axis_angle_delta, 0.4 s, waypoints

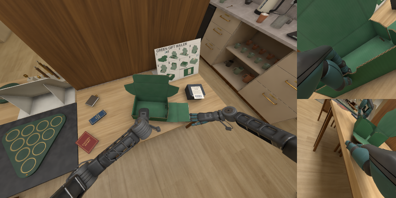R 448 -363 765, 1 13 -99, 14 98 13, 30, tips 55 104 74, 27 144 97, 4 153 102, -18 145 97. L 462 18 848, 11 0 -99, -99 -2 -11, 0, tips 15 -37 123, 24 -48 125, 7 -50 125, -10 -43 55. Base. Head 0 60. Camera 226 0 1505, 50 0 -87, 0 -100 0

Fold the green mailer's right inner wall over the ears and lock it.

right position: 1.1 1.2 5.0; rotation: -0.98 0.22 0.01 3.3; thumb: 0.0 0.0 0.0; index: 0.1 -0.1 0.0; middle: 0.0 0.0 -0.2; ring: 0.1 0.0 0.0
left position: -0.5 0.0 -1.5; rotation: 0.89 0.26 -0.36 0.1; gripper: 0.0; thumb: 0.5 -3.1 -1.4; index: -0.6 1.5 -0.7; middle: -0.3 1.6 -1.0; ring: 0.0 0.0 0.0
base: 0.0 0.0 0.0
head: -0.1 0.0
